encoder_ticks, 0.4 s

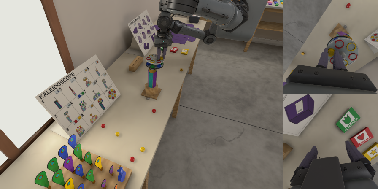R joints 9 10 -20 108 17 -107 38, 479 -204 93, 16 -10 -98, -56 -83 -1, 94. L joints 127 54 -128 135 -71 10 105, 354 264 253, 0 0 -100, 87 49 0, 20. Torso joints 467. Base. Camera 105 1159 778, 29 -68 -67, -92 -38 -1
2155,2167,1819,3274,2237,831,2480,94,3490,2668,593,3580,1243,2160,3237,20,467,0,0,2048

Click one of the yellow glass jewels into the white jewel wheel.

2155,2167,1819,3275,2237,830,2480,94,3491,2668,595,3580,1241,2161,3238,35,467,0,0,2048
